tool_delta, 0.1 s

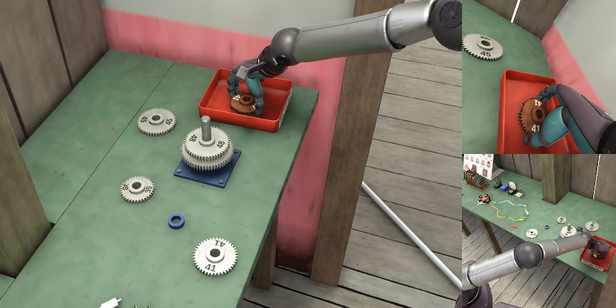R 28 822 1014, -1 100 1, -61 -1 79, 78, tips 15 1 125, 23 94 126, 6 94 125, -10 43 56, -22 42 51. Camera 841, -1 70 71, 100 1 0

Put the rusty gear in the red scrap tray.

R499500501500500500504t500498500i500501500m500503500r500500500l501500500
